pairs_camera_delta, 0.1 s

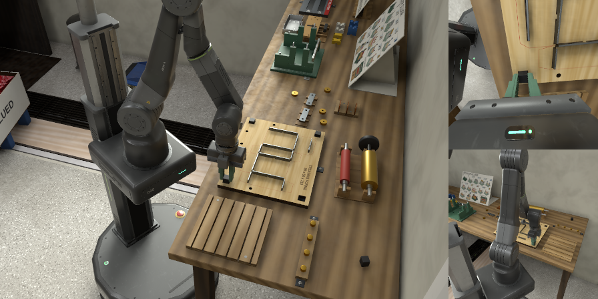R 8 85 1406, 0 73 68, 95 21 -22, 19. Base. Camera 1039, 0 -73 -68

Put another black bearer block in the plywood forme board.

position x=+1 y=+5 z=+5 rotation rx=+0.0 ry=+0.0 rz=-0.1 grip=-19 | base forward=+0 left=+0 turn_left=+0.0
